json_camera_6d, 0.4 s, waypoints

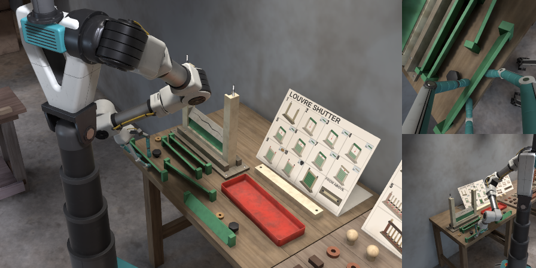R -206 87 1957, 47 55 69, -68 73 -12, 46, tips 0 -4 198, 37 22 199, -35 21 199. Base. Camera 1206, 0 -83 -56
{"arm": {"position": [-0.206, 0.087, 1.957], "rotation": [0.569, 0.413, -0.711, -0.677, 0.726, -0.119], "gripper": 0.046, "thumb": [0.000, -0.004, 0.198], "index": [0.037, 0.022, 0.199], "middle": [-0.035, 0.021, 0.199]}, "base": [0.000, 0.000, 0.000]}

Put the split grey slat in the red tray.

{"arm": {"position": [-0.208, 0.040, 1.919], "rotation": [0.372, 0.572, -0.732, -0.837, 0.548, 0.003], "gripper": 0.089, "thumb": [0.000, -0.041, 0.200], "index": [0.053, 0.030, 0.200], "middle": [-0.052, 0.029, 0.200]}, "base": [0.000, 0.000, 0.000]}
